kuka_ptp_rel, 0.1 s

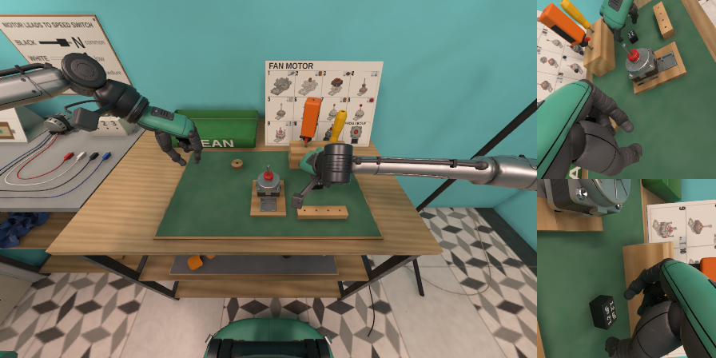R joints 96 49 -103 120 34 -73 39, 519 -152 54, 26 -49 -83, 83 55 -7, 33, tips 15 14 125, 15 80 126, 6 43 74, -10 40 66, -21 39 60. L joints 116 66 -106 104 122 -60 -46, 486 199 154, 0 0 -100, -26 97 0, 7, tips 15 -31 125, 16 -62 126, 7 -44 74, -10 -40 66, -22 -39 60. Torso joints 224. Base. Head 0 39. Camera 149 0 453, 67 0 -74, 0 -100 0

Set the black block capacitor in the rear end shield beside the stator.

R: PTP_REL {A1 0.27, A2 1.92, A3 0.04, A4 0.25, A5 1.83, A6 4.11, A7 -4.29}
L: GRIP(6.9)
